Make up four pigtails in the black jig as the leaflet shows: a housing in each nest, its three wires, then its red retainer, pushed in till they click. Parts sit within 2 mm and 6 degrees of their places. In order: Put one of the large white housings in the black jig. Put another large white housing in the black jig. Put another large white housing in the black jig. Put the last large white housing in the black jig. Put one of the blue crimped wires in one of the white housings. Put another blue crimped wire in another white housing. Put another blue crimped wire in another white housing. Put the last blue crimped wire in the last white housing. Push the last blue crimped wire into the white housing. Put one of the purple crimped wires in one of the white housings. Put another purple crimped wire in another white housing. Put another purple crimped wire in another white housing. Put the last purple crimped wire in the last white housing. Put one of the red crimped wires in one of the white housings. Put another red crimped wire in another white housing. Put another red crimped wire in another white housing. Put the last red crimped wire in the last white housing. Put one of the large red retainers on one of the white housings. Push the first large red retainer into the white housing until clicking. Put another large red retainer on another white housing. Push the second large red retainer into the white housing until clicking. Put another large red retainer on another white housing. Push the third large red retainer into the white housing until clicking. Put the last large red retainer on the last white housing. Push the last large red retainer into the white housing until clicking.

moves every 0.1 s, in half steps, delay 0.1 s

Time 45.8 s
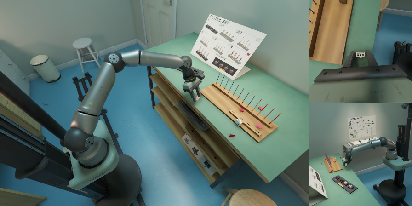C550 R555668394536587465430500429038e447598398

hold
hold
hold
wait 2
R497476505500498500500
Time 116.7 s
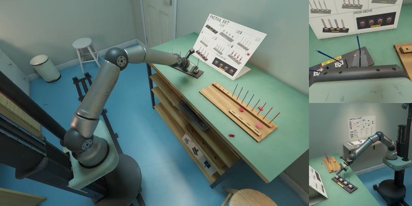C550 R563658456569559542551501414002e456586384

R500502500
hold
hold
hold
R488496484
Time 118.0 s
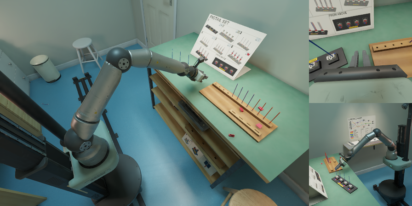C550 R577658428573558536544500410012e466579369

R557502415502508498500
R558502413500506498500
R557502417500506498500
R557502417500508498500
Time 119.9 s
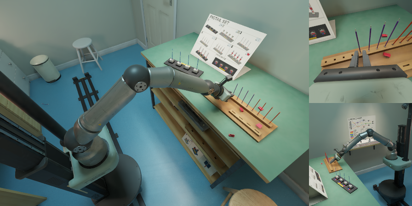C550 R602660394578556529535500406012e482585348

R511500504500500500500
hold
hold
hold
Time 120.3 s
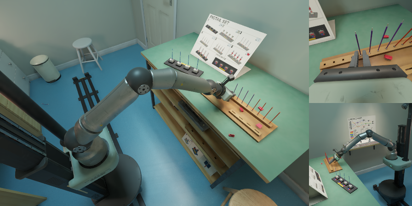C550 R604660394577556529535500406012e483586348

R500500500500500500488
hold
hold
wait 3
R500490500
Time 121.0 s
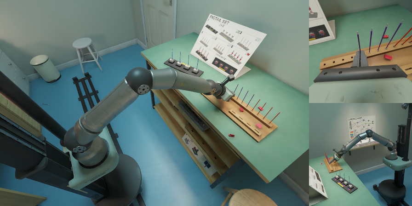C550 R604660394577556529535500406002e483586348

R500478500
R500474500
R496476501
R482472504498500502500
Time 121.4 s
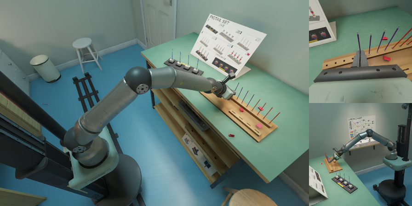C550 R604656394577556529535500406002e482584348

R463472510497502507500
R436484527495502513500
R415496540492504518500
R404500548491506523500
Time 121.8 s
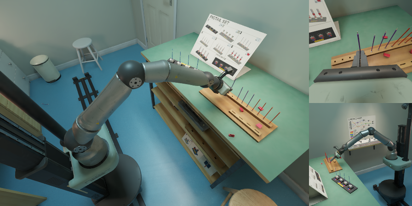C550 R594651398573562527534500406002e472576353

R403502551491504523500
R406500554492504518500
R409498559493506516500
R412496565495506513500
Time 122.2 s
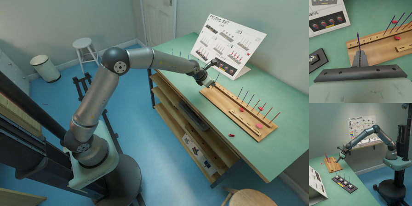C550 R572651410564574521531499405002e459570363

R416494566496504509500
R419496569495504507500
R422496571497506507500
R425498574499506504500
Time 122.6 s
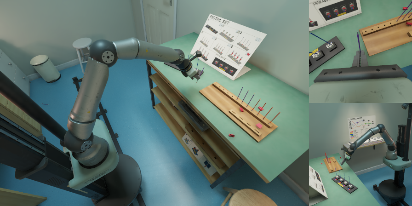C550 R554650425560579516528498404002e447569372

R429500577498506502500
R433502583498506500500
R433500585500506498500
R437502586501506496500
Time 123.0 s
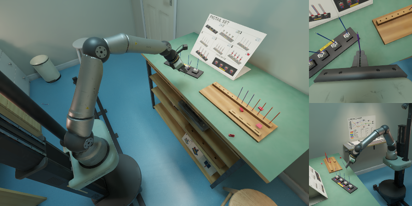C550 R538650443559580512523498403002e438572382

R444506588501506494500
R447508592500506492500
R451506593502506491500
R460504595505508485500
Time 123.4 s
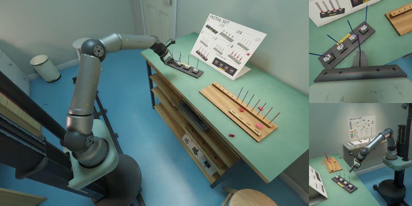C550 R526651463564577510518498402002e430582394

R469504599505508478500
R474502602504508474500
R482500594504508474500
R497506568506504480500
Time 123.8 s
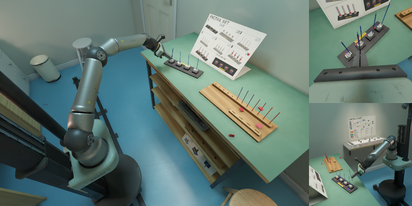C550 R519651484575565508511498401002e426602407

R514512536504502489500
R517506513
hold
hold
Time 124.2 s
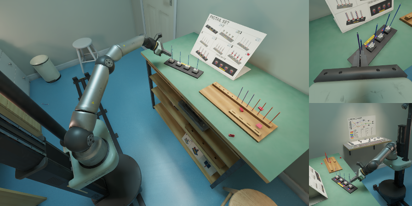C550 R521653492580559507509500400002e429610409

R502502500
hold
hold
hold
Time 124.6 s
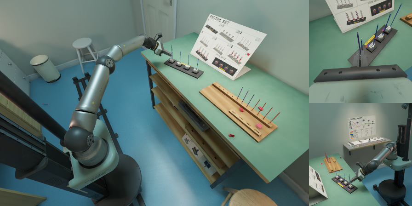C550 R521653492580560508510500400002e429610409

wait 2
R500500500499500496500
R500502498501500494500
R500506500
R500508500
R500512500
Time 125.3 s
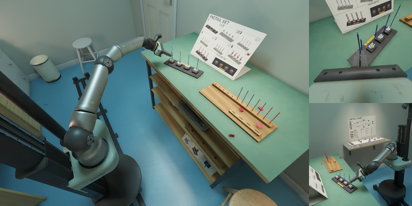C550 R521654492582557508510500400002e428610409

R498510500
R500506500
hold
hold
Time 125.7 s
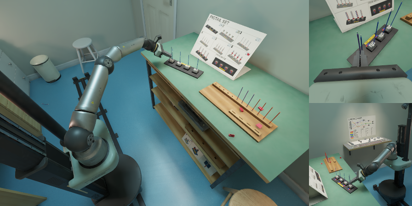C550 R521655492582557508510500400002e428611410

hold
R500510500
R500520500
R500524500
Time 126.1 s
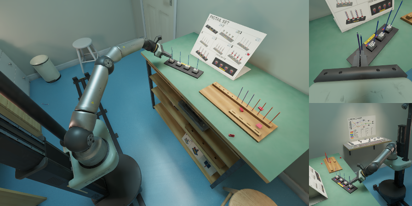C550 R521658492582557508510500400002e427612410

R500522500
R500522500
R500526500
R500520500
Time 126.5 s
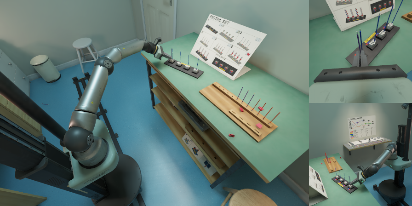C550 R521659492583555508510500400002e426613411

R500508500
R500500500
R500494500499500504500
R500492498
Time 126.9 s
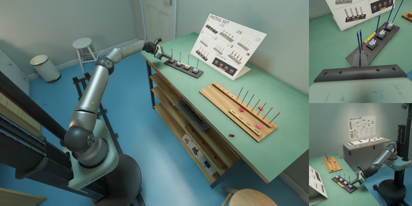C550 R521659492582557508510500400002e427613410

R500494498
hold
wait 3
R500502500
R500504500500500500510
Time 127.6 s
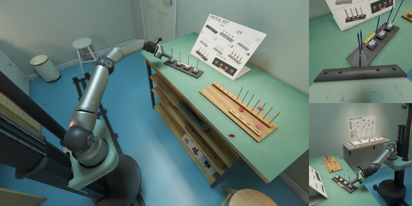C550 R521658492581558508510500400002e427612410

R500504500
hold
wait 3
R483496489
R473492473
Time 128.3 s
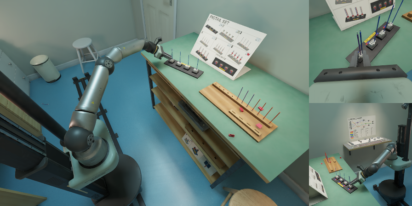C550 R521659491581558508510500400012e425610410

R487490443
R516498414
R527500402
R529502399
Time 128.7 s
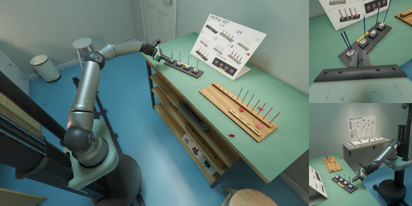C550 R520658477581557508510500400012e416596405

R529502399
R527500400
R531500401
R538502405500502498500
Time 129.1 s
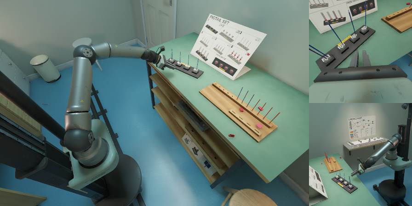C550 R526658455581558508510500401012e412586399

R550502411
R559502417
R568502419500500500500
R568500421
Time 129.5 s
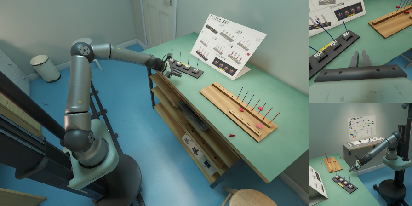C550 R538659435582557508509500400012e418583397

R568500421
R568502421
R571502425
R574500428
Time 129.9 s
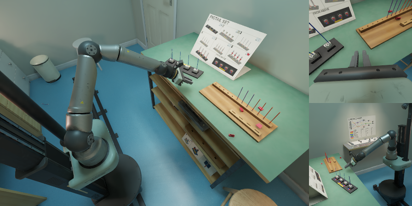C550 R553659418582557508509500400012e431581393

R581500439
R589500447
R592502453500500498500
R592502453
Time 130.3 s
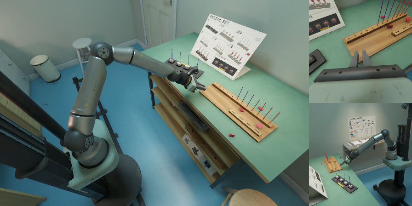C550 R572659405582557507509500400012e448581385

R592502453
R591498451
R590500453
R584500456
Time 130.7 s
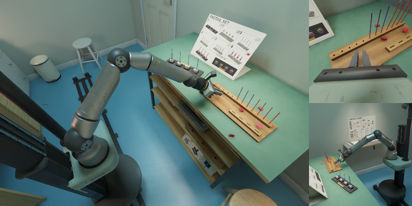C550 R592659394582556507509499400012e467585373

R568502466
R547502479
R523502491
R506500499
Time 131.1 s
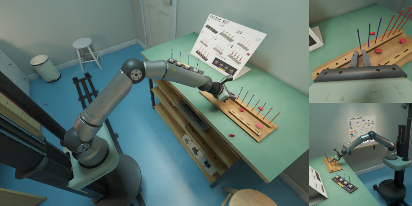C550 R605660387582556507509499400012e477588364

hold
hold
hold
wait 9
R506500501502500500500
